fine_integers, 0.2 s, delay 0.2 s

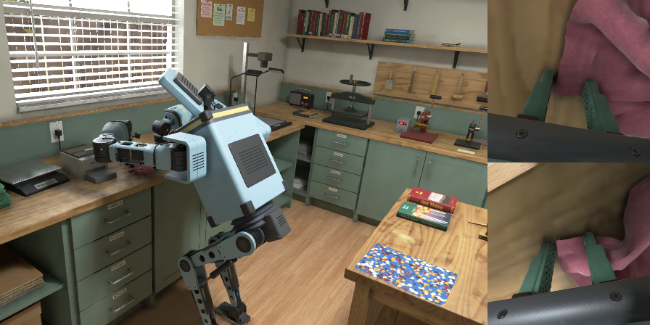R 448 0 13, 1 1 -100, 21 98 1, 34. L 577 98 15, -1 -14 -99, -99 15 -1, 34. Base. Camera -915 1332 735, 51 -79 -34, -83 -56 7
44756,-2,1323,3283,31192,153,3380,57743,9810,1488,19867,-23062,1510,3426,0,0,0

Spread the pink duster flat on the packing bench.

44873,465,1032,3284,31257,65,1990,57239,9964,1134,19874,-23062,1496,2119,-7,3,1
